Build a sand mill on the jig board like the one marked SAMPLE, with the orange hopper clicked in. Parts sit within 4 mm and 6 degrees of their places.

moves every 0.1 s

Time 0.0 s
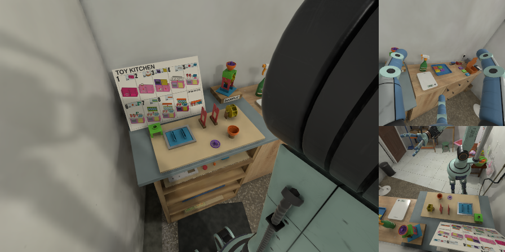C546 R614547357525509596595516474142t500418647i571541647m429541647e525507266

Rt500501500i499500500m501500500
R496504504498498501500t500512500i490494500m510494500
R489511510495495504500
R483518516491492506500t500510499i491495499m509495499
R477522520489490507500t500507499i491495499m509495499
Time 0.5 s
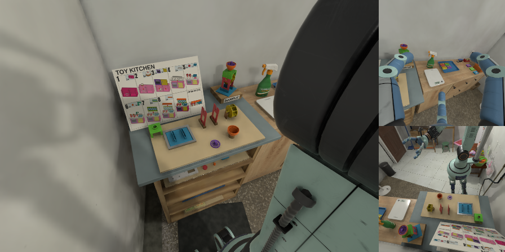C546 R609552361518517597596519479123t500430647i560535647m440535647e526506267

R473523522488489507500t500506500i490494500m510495500
R471523523487488507500t500505500i490494500m510494500
R470523523486488506500t500506500i489494500m511494500
R469523522485488504500t500507500i490494500m510494500
R467523522485488503500t500508500i490494500m510494500
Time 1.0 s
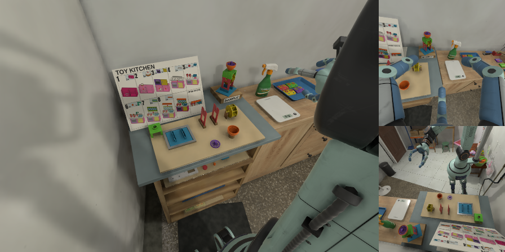C546 R591566374493544589596527495090t500442646i543525647m456525647e532505269

R465522522486488503500t500509500i490494500m510494500
R463522522486488502500t500509500i496498500m504497500
R461522522485487500500t500509500i496498500m504497500
R459523522485487498500t500511500i497498500m503498500
R457522521486488497500t500503500i493496499m507496499
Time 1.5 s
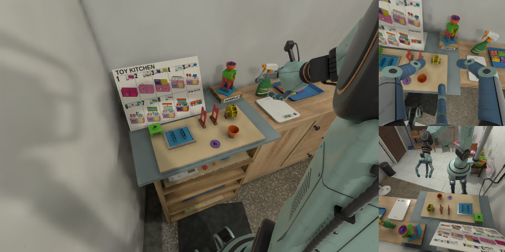C546 R569579386475567570596527509067t500457647i535520647m465520647e538506275

R455521520487488496500t500512498i481489495m519489495
R454521520488489495500t500505499i495497499m505497499
R453522519489489494500t500515497i489493496m511494496
R453522518491489493500t500498501i510506502m490506502
R454522516492490492500
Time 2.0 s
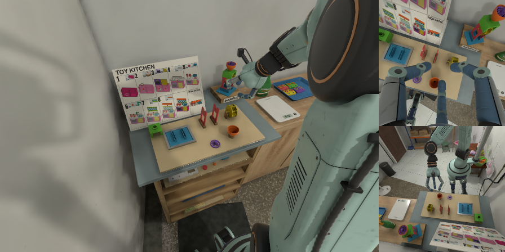C546 R546591395471581551595520522042t500468645i524514644m476514644e540508286

R454523515493491491500i510506503m490506503
R455526513493492491500
R459529511494493491500
R469528508495495493500
R482525504496497494500
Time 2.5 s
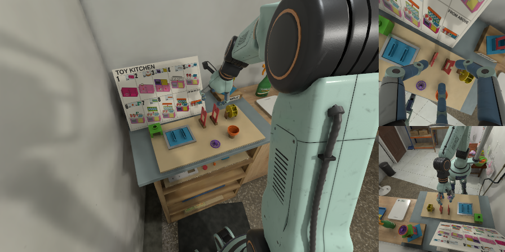C546 R524607401481592535594507533062t500461646i534519647m466519647e536514299

R493517501
R498507500499499499500
hold
R500500500
Rt500501500i499499500m501499500
R497505501t500511500i490494500m510494500
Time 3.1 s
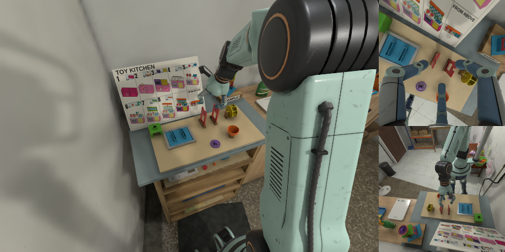C546 R523610401483593533594505534062t500461646i534519647m466519647e535515302

R494512504t500504500i494497499m506497499
R491518505501500501500t500514496i482490494m518490494
R491521505t500505500i496498500m504498500
R493523503t500503501
R496524501500499501500t500501500i497498500m503498500
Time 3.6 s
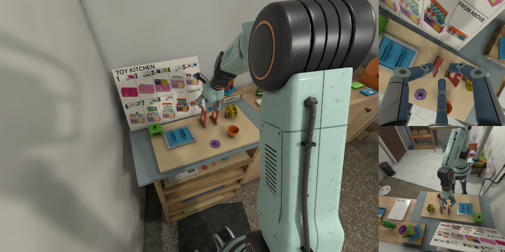C546 R519619403482592534594506534036t500473646i522513646m478513646e534518307

R497525500t500513495i483490492m517490492
R498525500t500500501i502501501m498501501
R499520499
R499514499
R499509499
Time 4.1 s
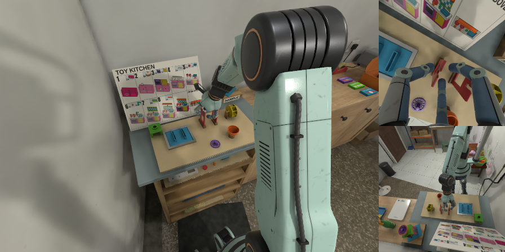C546 R518631403481592534593507535035t500474647i522513646m478513646e533522313

Rt500499500
hold
hold
Rt500502500i499499500m501499500
R499500500501500498500t500505500i495497500m505497500
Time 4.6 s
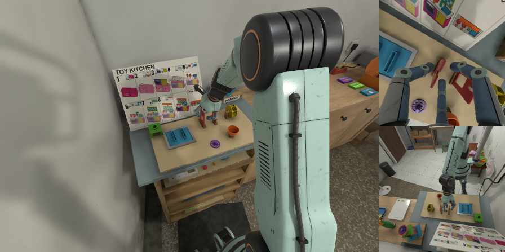C546 R517632403481592534593507535038t500473647i523514647m477513647e533522313

R497499500501500496500t500505500
R496499499501500496500t500505500i495497500m505497500
R496500499501500496500t500505500i495497500m505497500
Rt500505500i495497500m505497500
Rt500505500i495497500m505497500
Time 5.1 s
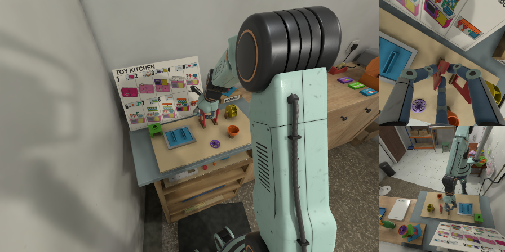C546 R516632403486592536594500535021t500482647i516509647m484509647e531522312

Rt500505500i495497500m505497500
Rt500505500i495497500m505497500
Rt500505500i495497500m505497500
Rt500505500i495497500m505497500
Rt500500499i494497499m506497499
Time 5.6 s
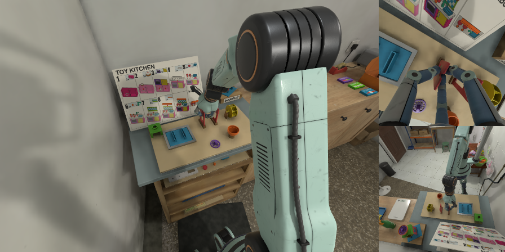C546 R516632403486592536594500535007t500488647i510506648m490506648e531522312

Rt500500499i499499499m506496499
Rt500506498i496497497m505497497
Rt500511496i492495495m507495495
Rt500514494i486492491m513492490
Ri486491491m513491490
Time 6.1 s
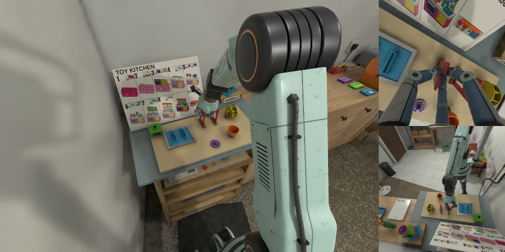C546 R516632403486592536594500535001t500490647i506505646m494505646e531522312

hold
Rm512491491
R500498500
R500490500
R498480499
R492474494
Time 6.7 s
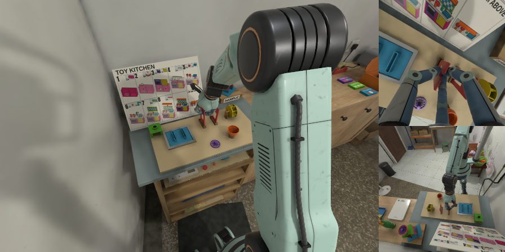C546 R516627403486592536594500535001t500490647i506505646m494505646e532520310

R485474487500500501500
R474480477499499502500
R465487470499498502500
R462496468499498502500
R464504470499499502500
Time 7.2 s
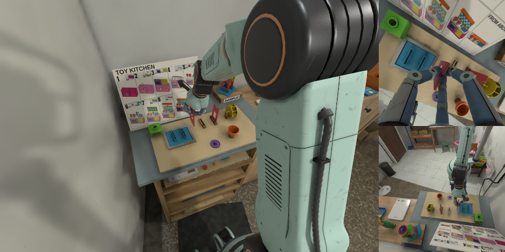C546 R501618390483592535593503537001t500490647i506505646m494505646e529514298

R475511479499499501500
R487513489499499501500t500512493m511492492
R495509496
R499503499
hold
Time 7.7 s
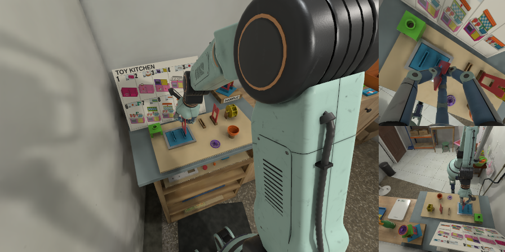C546 R494623384482592534592504538001t500490646i506505646m494505646e528514297

R500500500
hold
R499502500
R499505499501501501500
R499506498
R499506498
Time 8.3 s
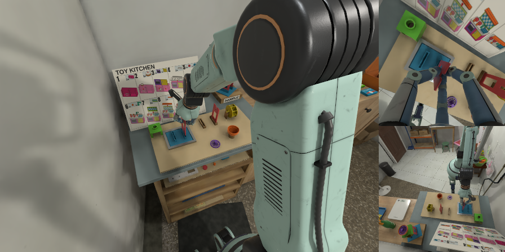C546 R493625384481592535593505537001t500490646i506505646m494505646e527514297

R500506499501500500500
R500506500
R499505500
R499505500500500499500
R499506500500500498500
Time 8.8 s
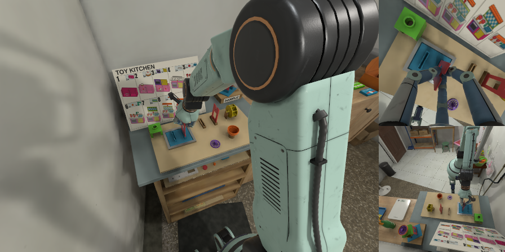C546 R493628383482592535593504537001t500490646i506505646m494505646e527515299

R499506500501500498500
R499505500501500498500
R499504499
R499504499t500511494m512491491
hold
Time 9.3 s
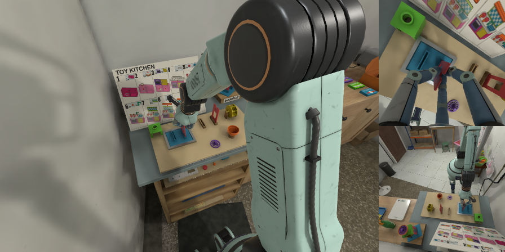C546 R493630383484592536593501537001t500490646i506505646m494505646e525516300

hold
Ri488492492m511492492
Rt500505498i494496497m506496497
Rt500499500i501500500m499500500
Rt500498500i502501500m498501500
Rt500496500i504502500m496502500
Rt500494500i507504500m493503500
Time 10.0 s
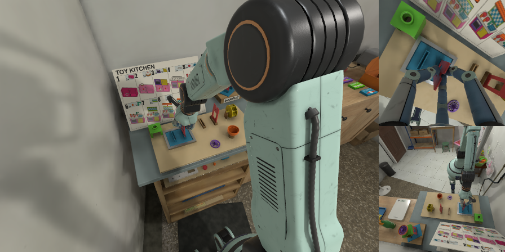C546 R493631383484592536593501537008t500486647i509507646m491507646e525516300

Rt500494500i508503500m492503500
Rt500498499i505502500m495502500
Ri502500500
Rt500501500
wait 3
R500490500t500498500i502501500m498501500
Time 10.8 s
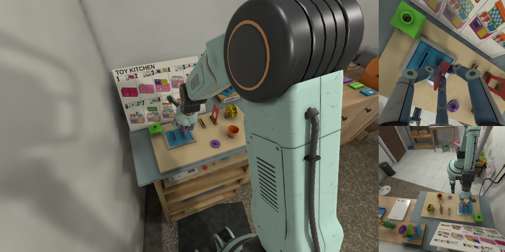C546 R492631383484592536593501537018t500483647i515509646m485509646e525516300

R501480500
R502474501
R505473503
R518476512
R532482521499501501500
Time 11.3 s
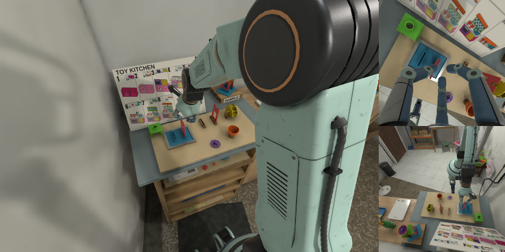C546 R494619384484592536593501538022t500481647i517510646m484510646e529513295

R541488527
R545493529499501501500
R546497529499501501500
R546500529499501501500
R544504528500501501500
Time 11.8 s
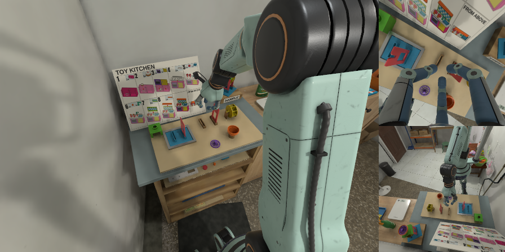C546 R517614399482592534593504536023t500481647i517510646m483510646e534516303

R541508526500501501500
R530511519
R518512512500500501500
R509508505
hold
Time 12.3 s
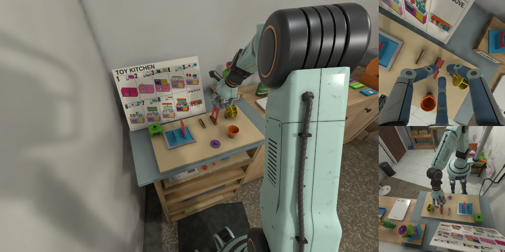C546 R533619409480592534593507536023t500481647i517510646m483510646e539521312

R500500500
hold
R499502500
R499509500500501499500
R498517500
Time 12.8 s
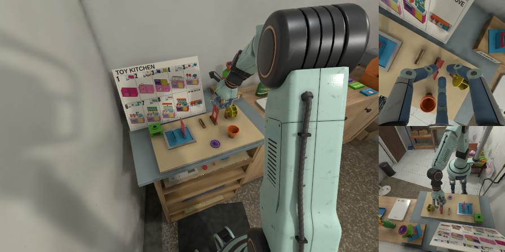C546 R534621409481592534594506535023t500481647i517510646m483510646e539521313

R498522499
R498523499
R499519499
R499513499
R499507500
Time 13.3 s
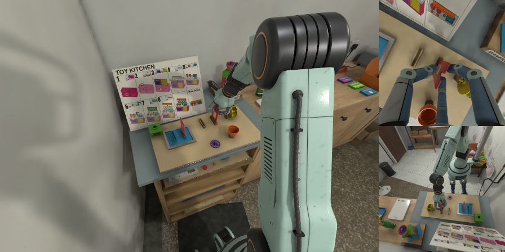C546 R533631409482592534594506535023t500481647i517510646m483510646e539524317

hold
hold
hold
Rt500505500i496498500m503497500
hold
Rt500505500i496498500m504498500
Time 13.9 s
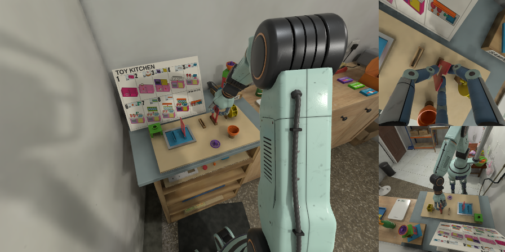C546 R533632409482592534594506535015t500485647i514508646m486508646e539524317

Rt500505500i496498500m504498500
Rt500505500i496497500m504498500
Rt500505500i496497500m504498500
Rt500500499i496497500m502499500
Ri495497500m499500500
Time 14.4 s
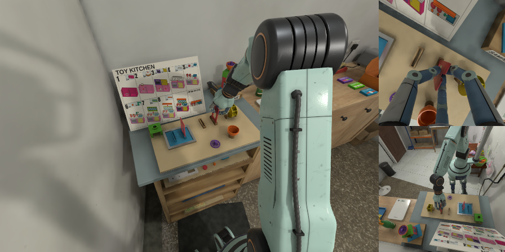C546 R533632409482592534594506535008t500488647i510506647m489507647e539524317

Rt500500499i497498499
Rt500507498i496497497m506496497
Rt500511496i492494494m511493494
Rt500513494i489492492m514491492
Rt500512494i489491492m510492493
Rm509492494
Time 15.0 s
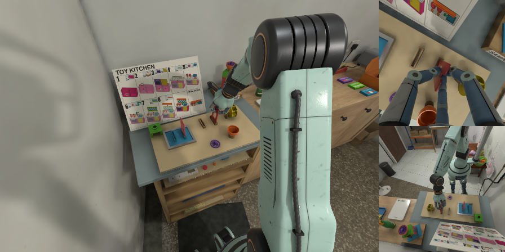C546 R533632409481592534594506535002t500490647i506505646m493505645e539524317

Ri490491493m508492494
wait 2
R501490500
R500480499i491490493m507491494
R495473497
R489470494
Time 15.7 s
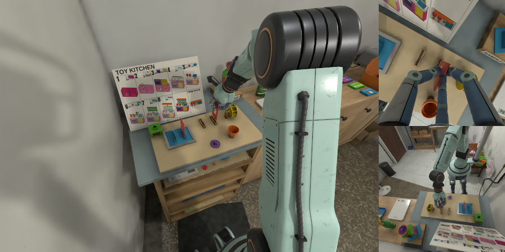C546 R531623408482592534594506535002t500490647i506505646m493505645e538522314

R480467489
R472465484500499499500
R467465481i492489493m507491495
R465468479
R464471479
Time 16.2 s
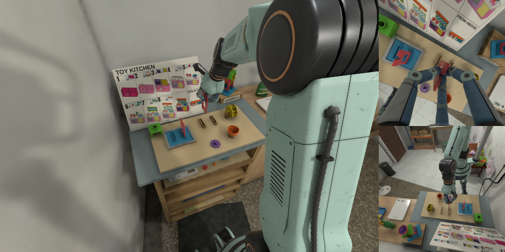C546 R515605399482592535593505535002t500490647i507505646m493505645e534514299

R462474478500499501500
R460478477
R459485476499499500500i493489493m506491495
R458496475499499500500
R459508476
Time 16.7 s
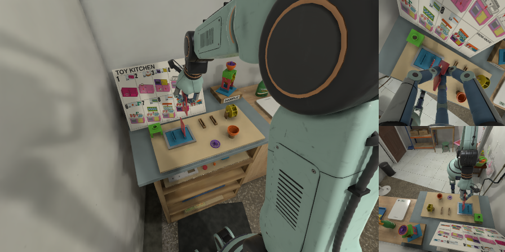C546 R493597386482592534593505536002t500490647i507504646m493505645e531510288

R465524480500499500500
R474536485
R483544490500499501500t500513493i493489494m505491495
R491544495
R496538497
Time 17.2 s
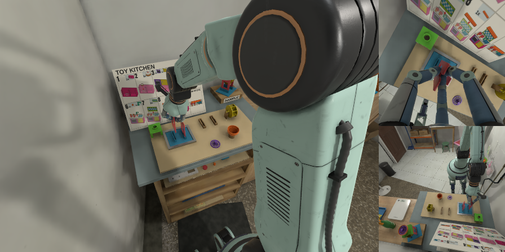C546 R483616380481592534593505537002t500490647i507504646m493505645e526512292

R499527499
R500513499i494489494m504491496
hold
R500500500
hold
hold
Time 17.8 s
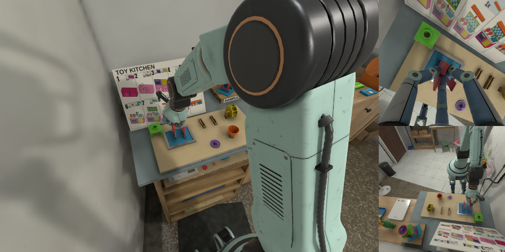C546 R482623379481592534593505538002t500490647i507504646m493504645e525514296

R500502501499500500500
R500504501498500501500
R500506501497501501500
R500506500
R499506499
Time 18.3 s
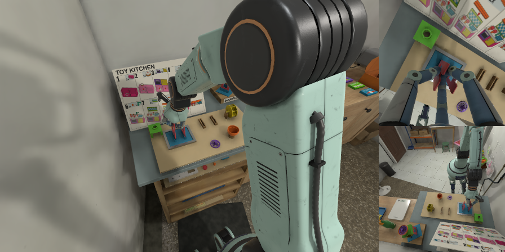C546 R482625380480593532593507537002t500490647i507504646m493504645e524515298

R499505499500500499500m503490496
R500505500
R500506500
R499506499501500499500
R498506499501500498500
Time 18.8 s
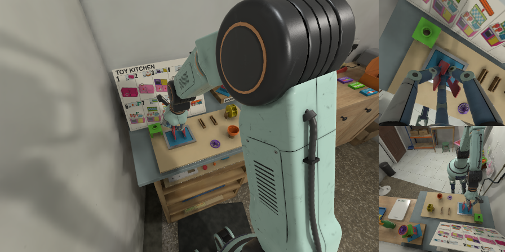C546 R482628379482593532593506537002t500490647i507504646m493504645e523516299

R499506500501500498500
R499504500t501514492m503491496
R499502500
R500501500
hold
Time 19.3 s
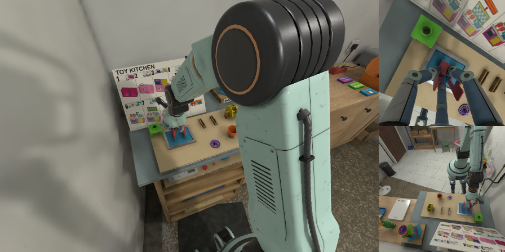C546 R481630379483593533593504537002t500490647i507504646m493504645e522517300

hold
Rt501511494i495493496m503494497
Rt500504498i498497499m501497499
Rt500499500i501500500m499500500
Rt500497500i503501500m497501500
Rt500496500i505502500m495502500
Rt500495499i507504500m493504500
